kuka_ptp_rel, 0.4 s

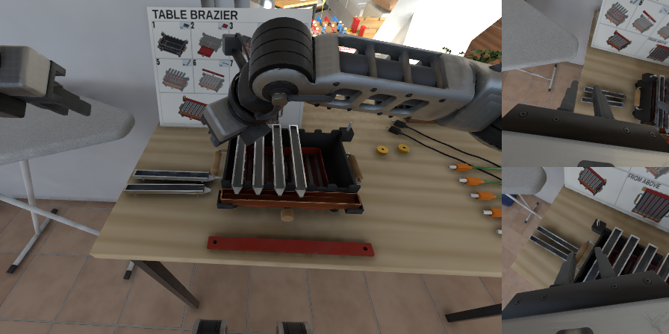R joints 84 20 -80 114 -119 78 53, 429 55 143, 43 38 -82, 65 -76 0, 36. L joints 115 82 -95 133 -101 79 51, 414 300 210, 57 -1 -82, -3 -100 0, 28. Torso joints 357. Base. Head 1 49. Camera 118 1 408, 66 1 -75, 2 -100 0

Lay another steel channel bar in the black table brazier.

R: PTP_REL {A1 -1.65, A2 -6.46, A3 -0.66, A4 -10.53, A5 5.72, A6 -8.45, A7 -19.59}
